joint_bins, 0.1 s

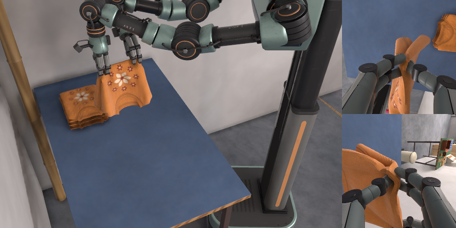R joints 58 -20 49 38 -114 -88, 567 85 402, -35 64 -69, -34 59 73, 0, tips 0 -17 144, 12 1 147, -12 1 146. L joints 68 -10 44 -10 -114 125, 679 158 396, -2 11 -99, 49 -86 -11, 0, tips 0 17 143, 12 3 145, -12 1 142. Torso joints 884. Base. Camera 416 1228 1201, 1 -73 -68, -100 -2 0

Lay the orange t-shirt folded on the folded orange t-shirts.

132 131 120 131 130 125 0 128 128 128 128 128 128 128 128 128 135 127 112 129 135 131 0 128 128 128 128 128 128 128 128 128 128 135 129 127
